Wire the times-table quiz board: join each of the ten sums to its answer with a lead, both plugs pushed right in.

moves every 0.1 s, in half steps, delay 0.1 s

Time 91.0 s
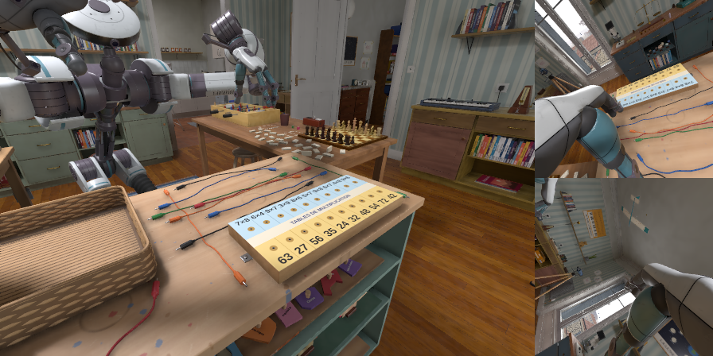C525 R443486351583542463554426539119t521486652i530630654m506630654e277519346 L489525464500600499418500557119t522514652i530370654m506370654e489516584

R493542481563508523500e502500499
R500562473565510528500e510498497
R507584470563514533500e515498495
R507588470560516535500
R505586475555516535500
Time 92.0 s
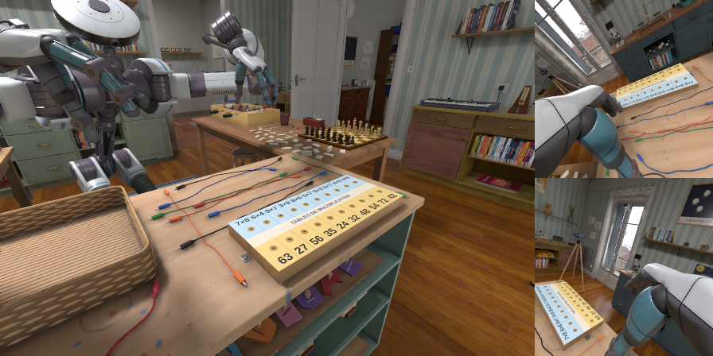C525 R439522344545587518583465457119t521486652i530630654m506630654e284519344 L489525464500600500418500557119t522514652i530370654m506370654e489516584

R491544500527510522500
R491540500524510522500
R492534502521508519500
R493526504516506514500e508492498
R495520503512506512500e508494498
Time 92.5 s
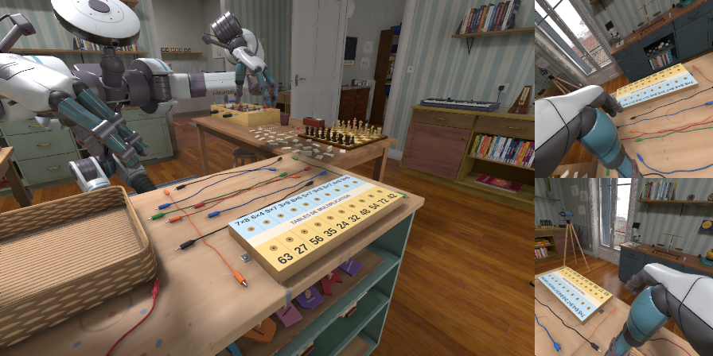C525 R437532345532589534583492445119t521486652i530630654m506630654e287520343 L489525464500600500418500557119t522514652i530370654m506370654e489516584

R495514503511504508500e506494499
R496510502507502505500e506502499
R498504501504502503500
R500502500
R500500500
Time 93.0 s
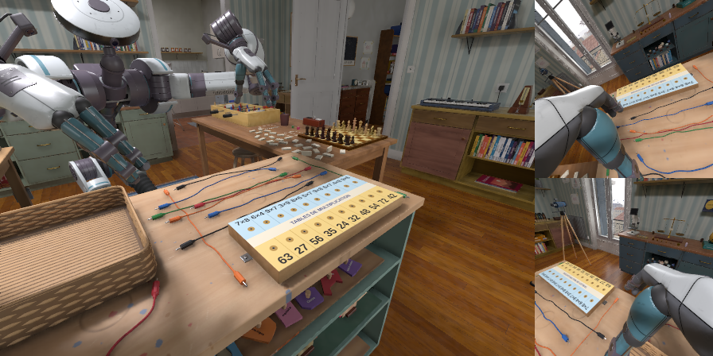C525 R436535345528588539582500442119t521486652i530630654m506630654e288520343 L489525464500600500418500557119t522514652i530370654m506370654e489516584

hold
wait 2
Li499500500m500504500
Li497500500m500529496
Li494500499m501562475
Li493500499m502565452
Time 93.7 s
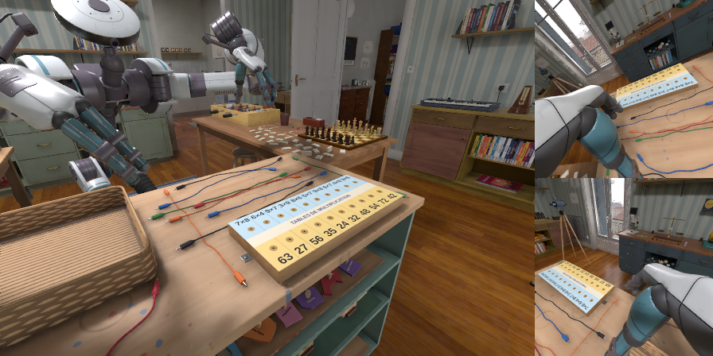C525 R436534345528588539582500442119t521486652i530630654m506630654e288519343 L489525464500600500418500557107t522514652i527371653m506401649e489516584

Lm502543447
Lm502517466
Lm501505488
Lm500502493
hold
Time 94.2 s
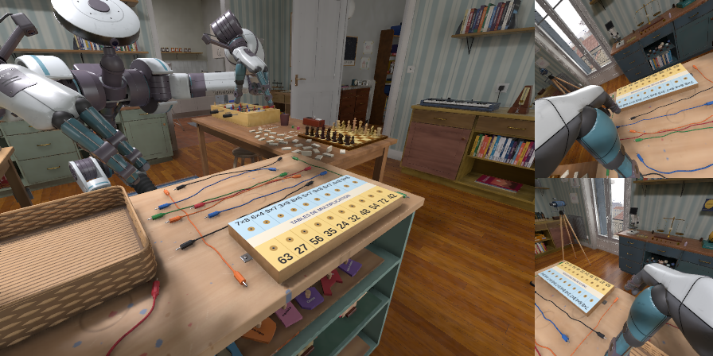C525 R436534345528588539582500442119t521486652i530630654m506630654e288519343 L489525464500600499418500557085t522514652i522371653m508445598e489516584

hold
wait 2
Rm500499500
Ri498500500m500485501
Ri495500500m500448485
Ri493500499m502430456
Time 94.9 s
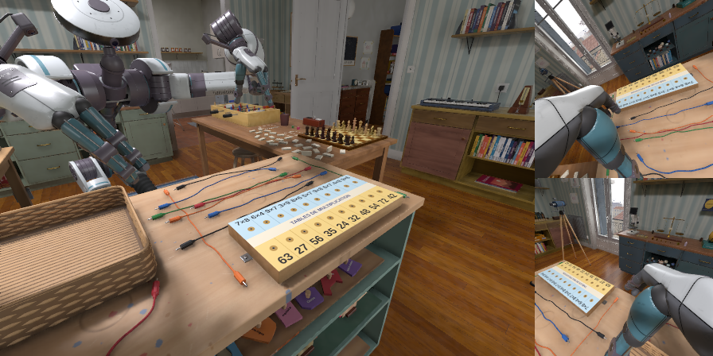C525 R436534345528588539582500442114t521486652i528629653m506611654e288519343 L489525464500600500418500557085t522514652i522371653m508445593e489516584

Ri494500499m503443445
Rm503474457
hold
Rm500498492
Rm500500495
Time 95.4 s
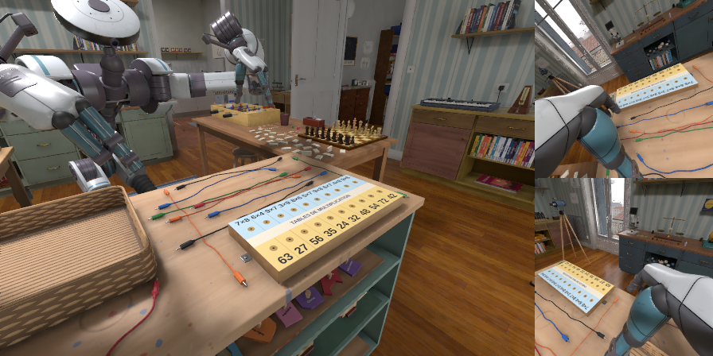C525 R436534345528588539582500442086t522486652i522629653m509554597e288519343 L489525464500600500418500557085t522514652i522371653m508445593e489516584

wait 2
Rm500500499
hold
Le498488505
Le495476513
Le493464517
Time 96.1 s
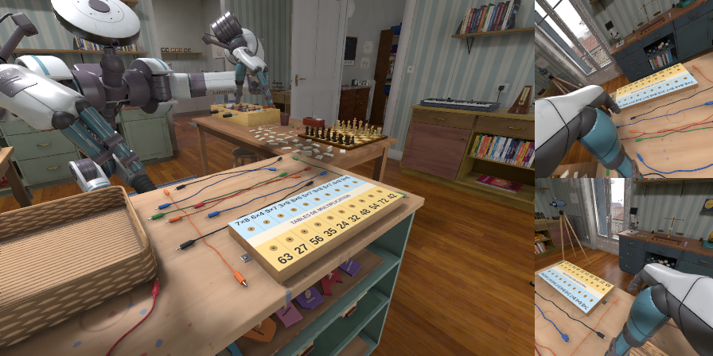C525 R436535345528588539582500442086t521486652i522629653m509554593e288520342 L489526464500600500418500557085t522514652i522371653m508445593e488514585

Le490456516
Le490458521
Le489456519
Le488462517
Le488460517
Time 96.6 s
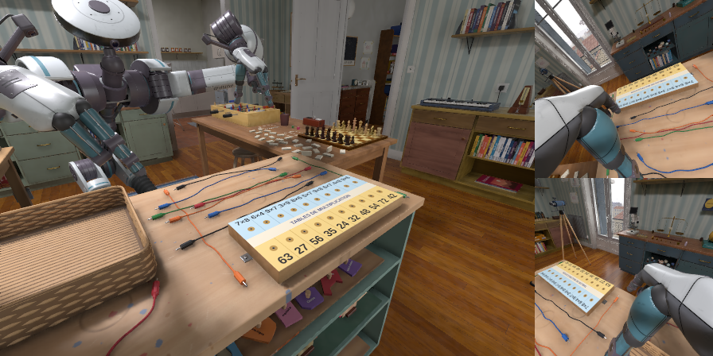C525 R436534345528588539582500442086t522486652i522629653m509554593e288519343 L489525464500600500418500557085t522514652i522371653m508445593e486503589

Le488462512
Le487462515
Le487460513
Le487464511
hold
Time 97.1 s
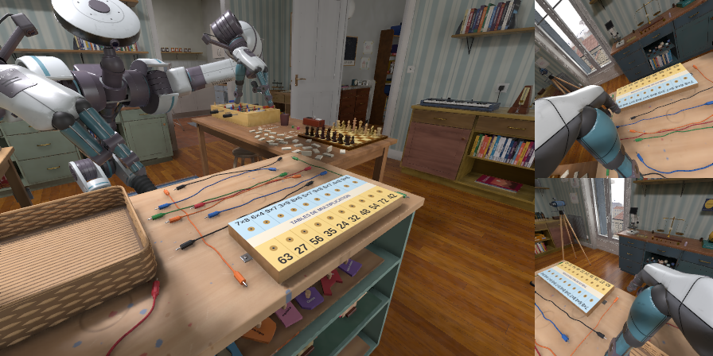C525 R436535345528588539582500442086t521486652i522629653m509554593e288520342 L489525464500600500418500557085t522514652i522371653m508445593e483494592

hold
hold
L500502500
hold
hold
hold
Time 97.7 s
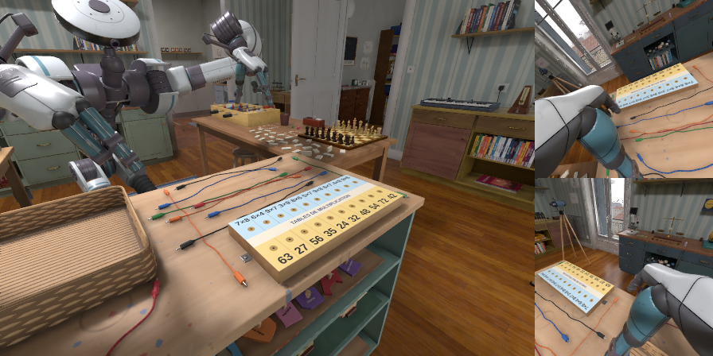C525 R436534345528588539582500442086t521486652i522629653m509554593e288520342 L489525464500600499418500557085t522514652i522371653m508445593e483493593

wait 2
Rt500501500i499493502 L496508484497502504500t500499500i499508502
Rt500504501i499488502 L490518467494504505500t500496501i500512502
Rt500507502i500486502 L486528449488506508500t500493501i500514501e512510474
Rt500510501i500487500 L484534436486508512500t500490501i500512500e514512473
Rt500511501i500489500 L477544418483510515500t500489501i500510500e521522461
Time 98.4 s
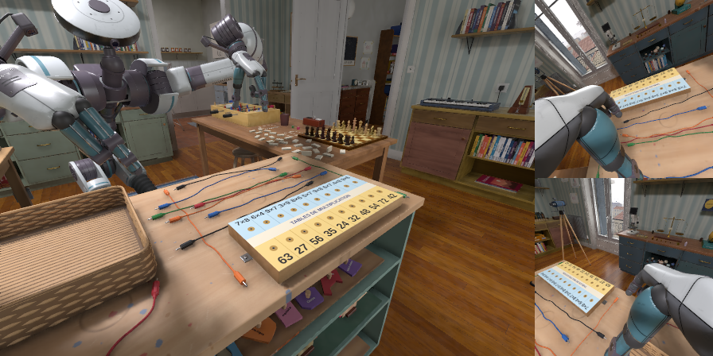C525 R436535345528588539582500442072t522493654i522614655m509554593e288520342 L486530455494600493420499560071t522507653i522386654m508445593e485495588

Rt500511500i500489499 L472554402478512518500t500489500i500510500e523532448
Rt499510500i500490494 L468564391476512519500t500489500i500511494e526540445
Rt500510500i502489488e500502500 L470568390475512521500t500489500i501511488e524546441
Rt500509499i503490484 L468572391476514523500t500491498i502510484e523556439
Rt501509495i503491486 L467574393474514524500t501490492i503509486e520558441
